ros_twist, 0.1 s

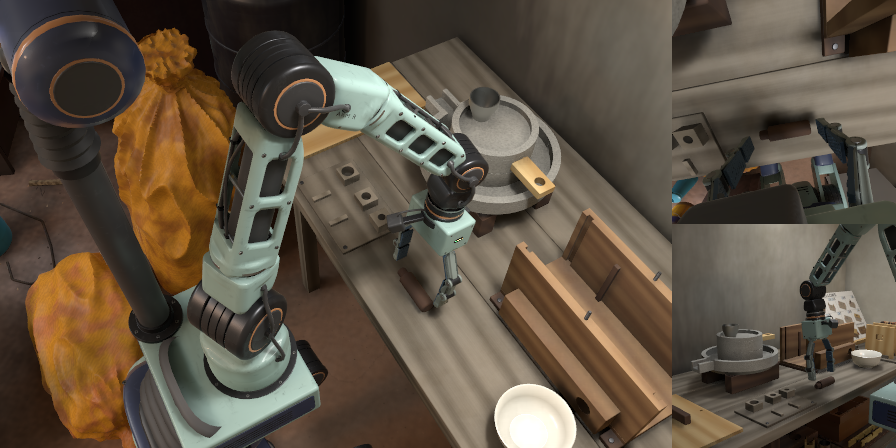R 364 7 51, -15 -1 -99, 7 -100 0, 106. Base. Camera -54 -475 1070, 27 52 -81, 87 -49 -2

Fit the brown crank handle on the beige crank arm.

twist: {linear: {x: -0.007, y: -0.006, z: 0.045}, angular: {x: 0.12, y: -0.33, z: 0.51}}
gripper: {position: 0.106}
cmd_vel: {linear: {x: 0.000, y: 0.000}, angular: {z: 0.00}}
